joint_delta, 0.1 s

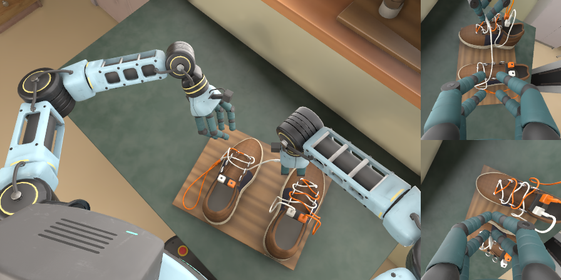R joints 108 37 -114 109 -86 75 46, 461 -136 219, 9 -7 -99, -92 -39 -6, 0, tips 18 -5 131, 19 8 131, -19 8 131, -19 -9 131. L joints 75 43 -78 97 -70 73 -130, 450 56 235, -19 -57 -80, -98 3 21, 16, tips 18 16 131, 19 -16 131, -19 -16 131, -19 16 131. Torso joints 777. Base. Camera 149 -127 1025, 31 23 -92, 48 -88 -6

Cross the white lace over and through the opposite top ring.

R511607515586429401388500t500502499i500497499m500495498r500505498 L489534521549508449533501t500500500i500500500m500500500r500500500 B500500500
